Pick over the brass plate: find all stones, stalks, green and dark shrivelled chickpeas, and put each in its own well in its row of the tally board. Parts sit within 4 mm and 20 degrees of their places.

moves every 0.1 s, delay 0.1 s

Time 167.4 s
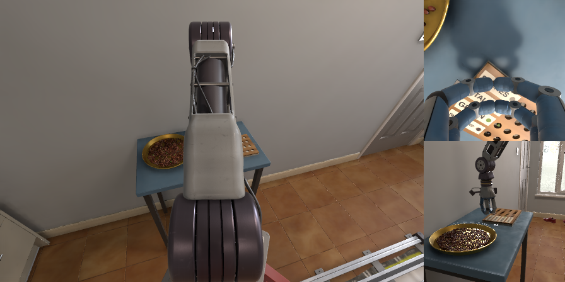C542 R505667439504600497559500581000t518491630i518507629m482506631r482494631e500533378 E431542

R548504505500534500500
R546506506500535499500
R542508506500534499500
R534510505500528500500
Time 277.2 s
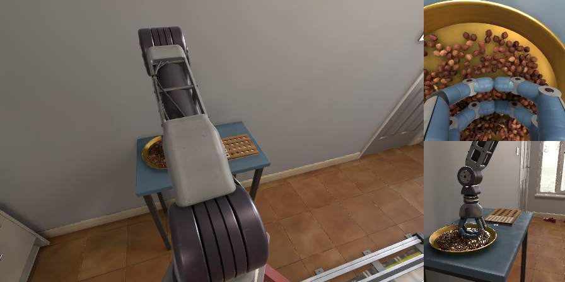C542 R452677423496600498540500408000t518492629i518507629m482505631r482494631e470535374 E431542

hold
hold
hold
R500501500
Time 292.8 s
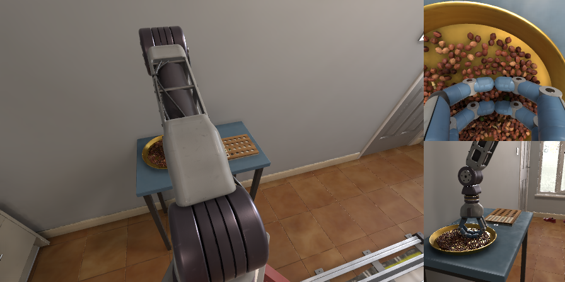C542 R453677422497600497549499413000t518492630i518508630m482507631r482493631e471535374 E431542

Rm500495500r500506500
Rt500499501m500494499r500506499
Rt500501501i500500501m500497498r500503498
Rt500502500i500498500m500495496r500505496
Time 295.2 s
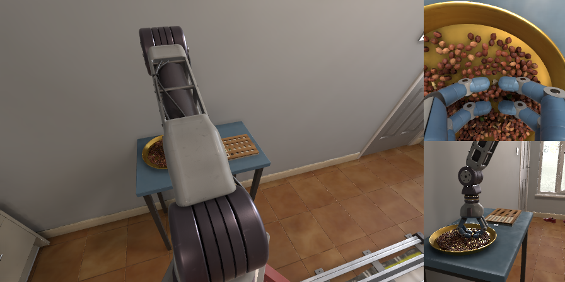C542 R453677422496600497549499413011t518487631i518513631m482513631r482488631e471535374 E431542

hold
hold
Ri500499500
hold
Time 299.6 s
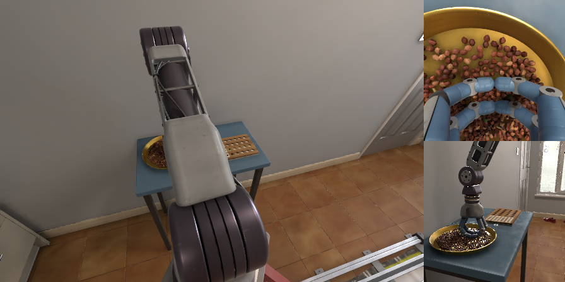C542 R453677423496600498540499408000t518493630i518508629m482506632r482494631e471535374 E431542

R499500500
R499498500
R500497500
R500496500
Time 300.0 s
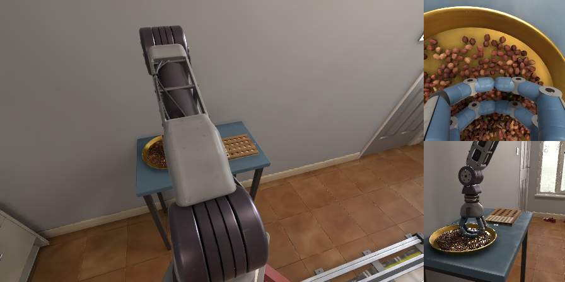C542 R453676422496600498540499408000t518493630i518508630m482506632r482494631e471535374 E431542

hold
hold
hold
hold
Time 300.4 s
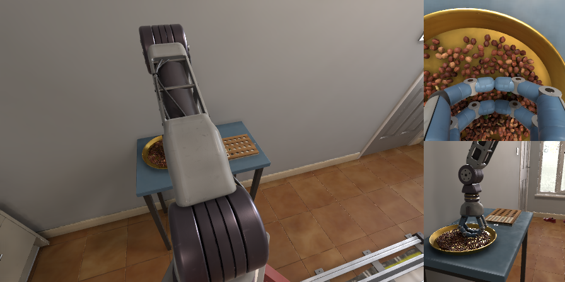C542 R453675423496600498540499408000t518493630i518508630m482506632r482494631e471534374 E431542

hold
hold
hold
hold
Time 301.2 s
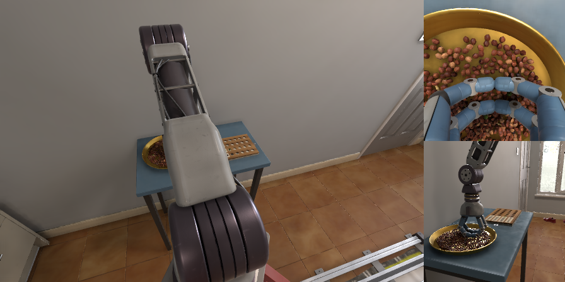C542 R453676423496600498540499408000t518493630i518508630m482506632r482494631e471534374 E431542

hold
hold
hold
hold
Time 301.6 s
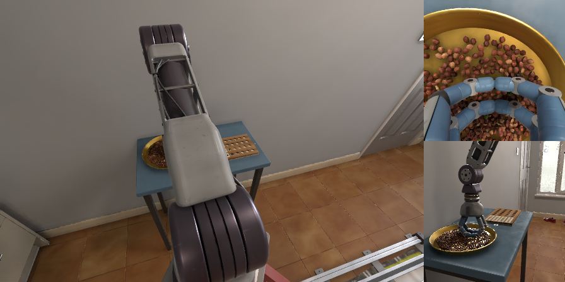C542 R453676423496600498540499408000t518493630i518508630m482506632r482494631e471534374 E431542

hold
hold
hold
hold
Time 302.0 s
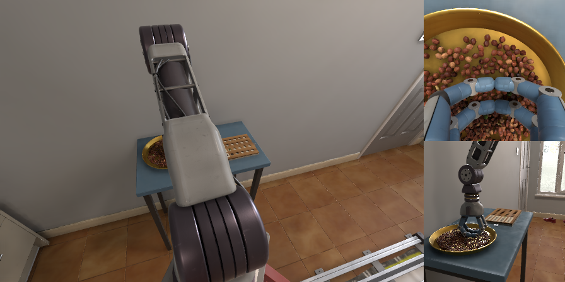C542 R453676423496600498540499408000t518493630i518508630m482506632r482494631e471534374 E431542

hold
hold
hold
hold
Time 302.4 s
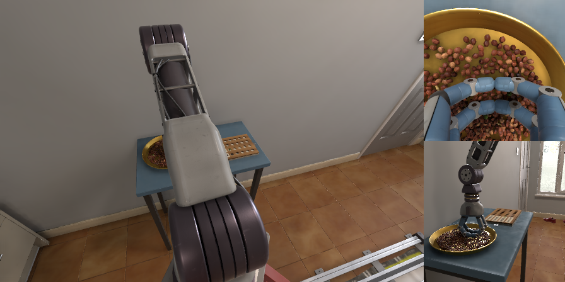C542 R453676423496600498540499408000t518493630i518508630m482506632r482494631e471534374 E431542

hold
hold
hold
hold
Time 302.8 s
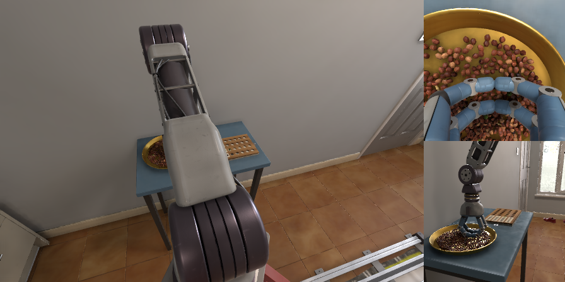C542 R453676423496600498540499408000t518493630i518508630m482506632r482494631e471534374 E431542

hold
hold
hold
R502495500500494500500
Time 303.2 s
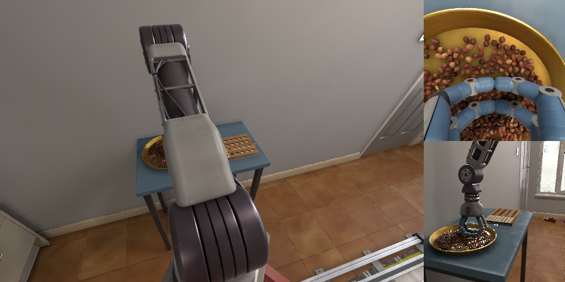C542 R453676423496600498540499408000t518493630i518508630m482506632r482494631e471534374 E431542

R504489501500487500500
R508484504500477500500
R511482508500468500500
R516483512500465500500
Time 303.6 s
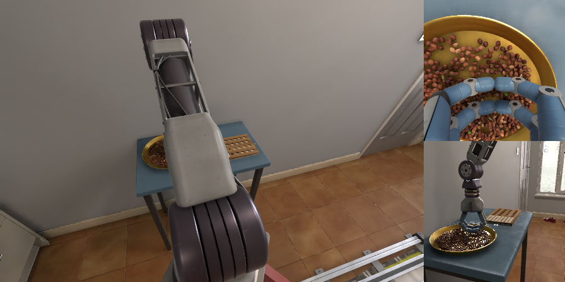C542 R456670424496600497563500422000t518493630i518508630m482506632r482494631e473531373 E431542

R519485516499465500500
R521488519499464500500
R523493521500464500500
R524497522500464500500
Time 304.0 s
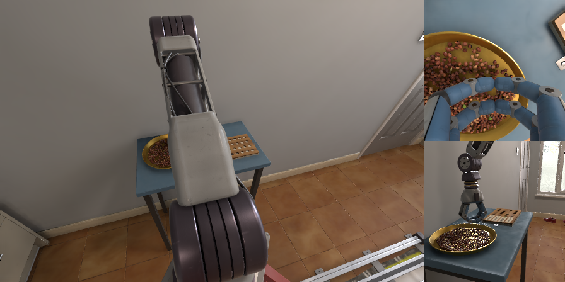C542 R463665430498600495591499460000t518493630i518508630m482506632r482494631e478530374 E431542

R524499523500465500500
R523503523500465499500
R523506524500464499500
R522511524500464500500
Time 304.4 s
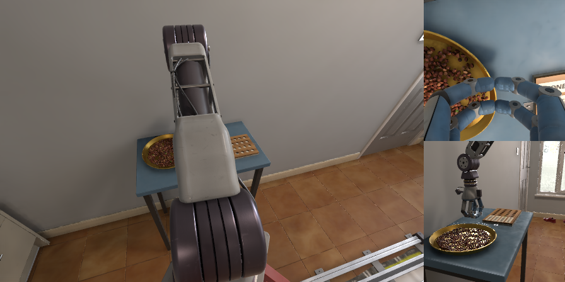C542 R474664440501600494599499512000t518493630i518508630m482506632r482494631e484535377 E431542

R521514523500464500500
R517518519500464500500
R514521516500465500500
R510519512500470500500
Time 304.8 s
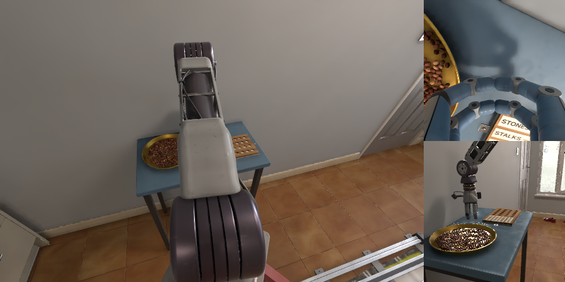C542 R483672450504600495574500568000t518493630i518508630m482506632r482494631e488545382 E431542

R506516508500477500500
R503510504501485500500
R501506502501492500500
hold
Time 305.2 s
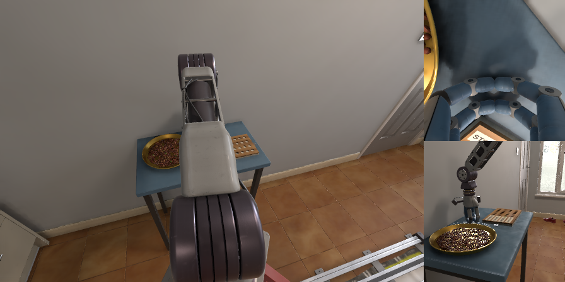C542 R486677453505600497550500587000t518494630i518508629m482506632r482494631e490553384 E431542

hold
R500500500500500500500
R500500500
Rr500503498
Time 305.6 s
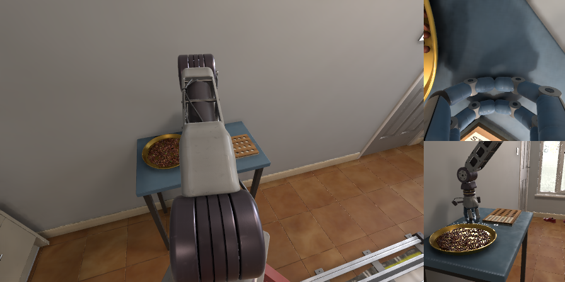C542 R486678453505600497549500587000t518494630i518508630m482506632r482494631e490553384 E431542

Rt500499500i500501500m500499498r500501498
Rt500496501i500503501m500503499r500497499
Rt500495500i500504501m500506499r500494499
Ri500504501
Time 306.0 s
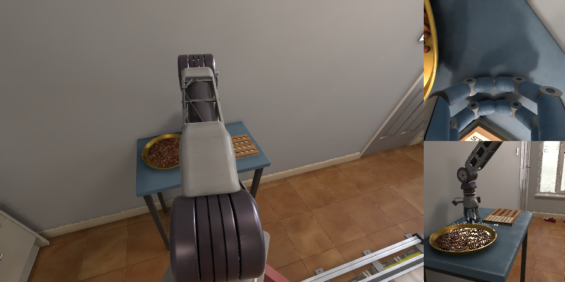C542 R486678453505600497549500587002t518491630i518509630m482508631r482492631e490553384 E431542

Rt500497500
hold
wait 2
R500497499500502500500
R500493499500507500500
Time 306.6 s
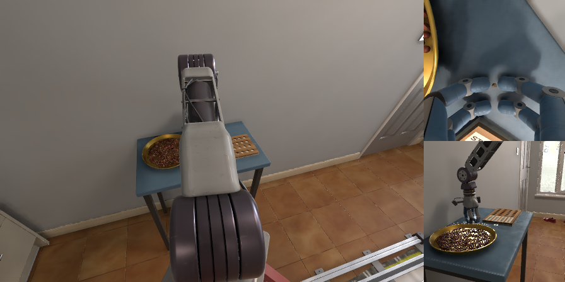C542 R486678453505600497549500587009t518487630i518512631m482512630r482488630e490553384 E431542

R499493498500518500500
R499495497500529500500
R498497496500535500500
R497498496500537500500
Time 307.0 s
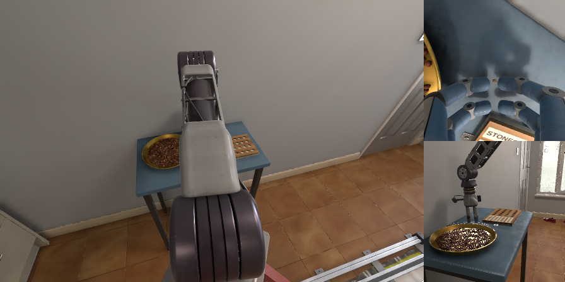C542 R485675452504600496574500567009t518487630i518512631m482512630r482488630e490551383 E431542

R497500497500537500500
R497501498501537500500
R497502498501535500500
R497503499500531500500
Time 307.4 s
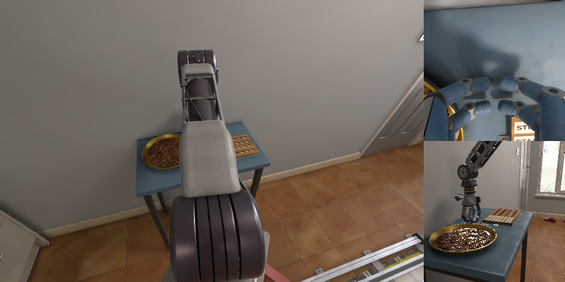C542 R484675451502600495599499517009t518487630i518512631m482512630r482488630e490550383 E431542

R497504500500522500500
R498505500500513500500
hold
hold
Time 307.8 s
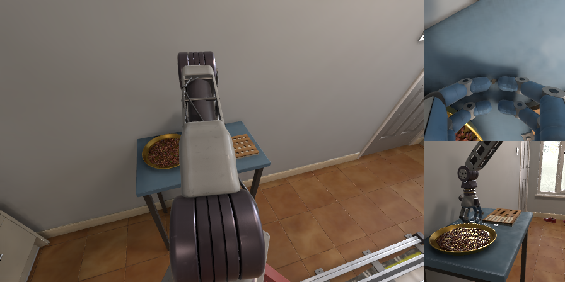C542 R483677451500600494599499488009t518487630i518512631m482512630r482488630e490551383 E431542

hold
R500502500500502500500
R500503500500503500500
R501504500
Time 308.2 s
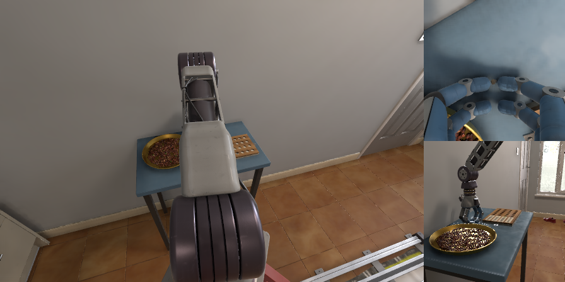C542 R483677451500600494599499486009t518487630i518512631m482512630r482488630e490552383 E431542

R501503500
R500502500
R499502500t500502500i500498500m500498500r500501500
Rt500505500i500495500m500495500r500505500
hold
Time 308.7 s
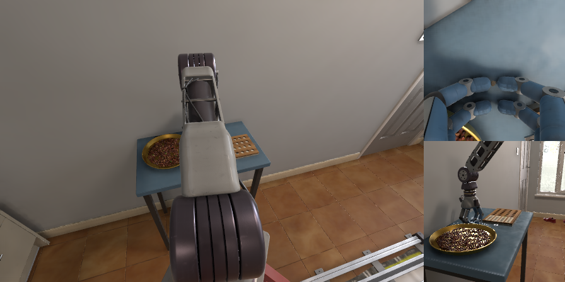C542 R483678451500600495599499485008t518488630i518512630m482512630r482488630e490552384 E431542

R500501500t500504500i500496500m500495500r500505500
Rt500498501i500500501m500495500r500505500
Rt500500499i500498499m500498499r500501499
Ri500497498m500498498r500502498
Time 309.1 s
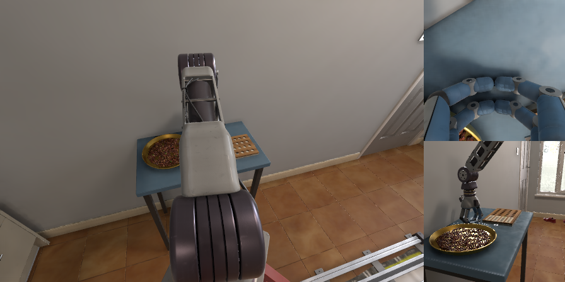C542 R483678451500600495599499485001t518491630i518509630m482506631r482493631e490553384 E431542

Rt500502500i500496499m500497498r500503498
hold
hold
Rt500501500
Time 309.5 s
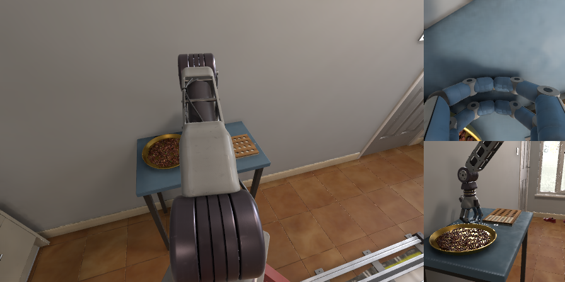C542 R483678451500600495599499485000t518492630i518506630m482506630r482493630e490553384 E431542

hold
hold
Rt500499500i500500499m500499499r500501499
R500500500t500497501i500504501m500503500r500497500
Rt500496501i500506501m500506500r500495500
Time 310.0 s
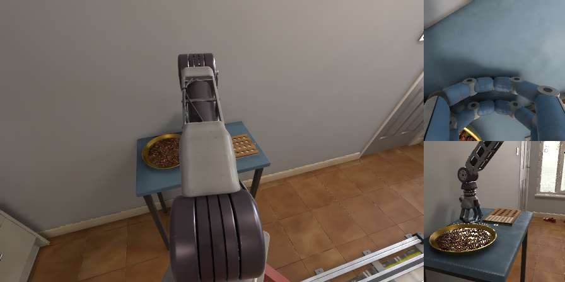C542 R483678451500600495599499485000t518492630i518506630m482506630r482493630e490553384 E431542

Rt500496501
Rt500496501i500504501
Ri500503500
R500500499t500497501
R501497499497497501500i500502500r500499500
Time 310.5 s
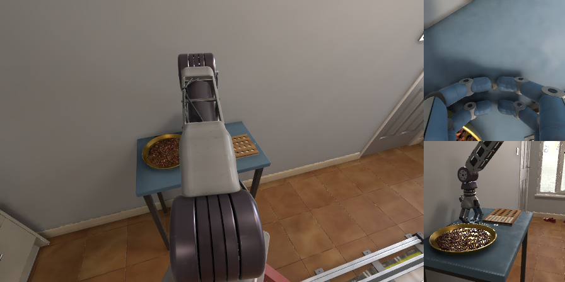C542 R483678451500600495599499485008t518488630i518511630m482512630r482489630e490553384 E431542

R501495498494493501500i500500501
R502496497494491500500t500501500
R502499496495490500500i500499500
R502502497498493500500
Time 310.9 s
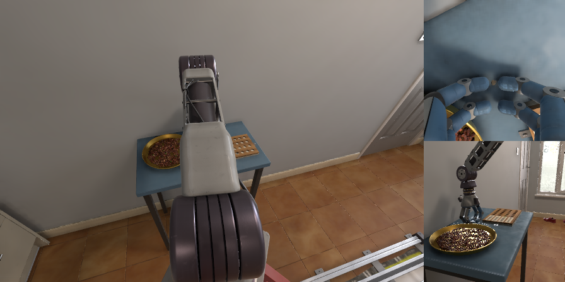C542 R483677450500599489600500492011t518486631i518513631m482512630r482488630e490554384 E431542

R501504499501498500500
R501503500504500500500
R502502500505500500500
R503502500505500500500
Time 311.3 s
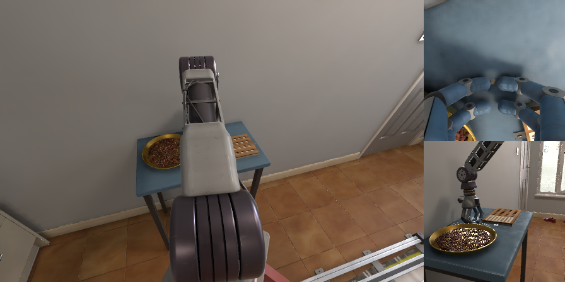C542 R484678449501599488600499500009t518488630i518512631m482512630r482488630e490554384 E431542

R503502500504500500500
hold
hold
hold
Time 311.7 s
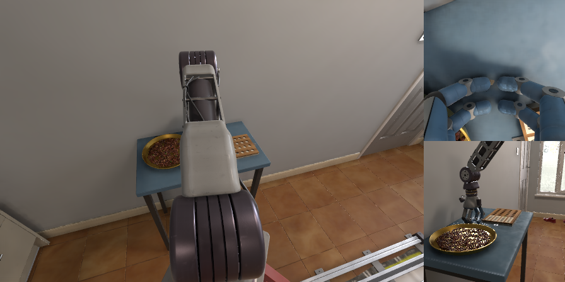C542 R485678449501600495600499500009t518488630i518512630m482512630r482488630e491551383 E431542

hold
Rt500500501
R499502500t500501500i500499500m500498500r500501500
Rt500504500i500495500m500495500r500505500
hold
Rt500504501m500495500r500505500
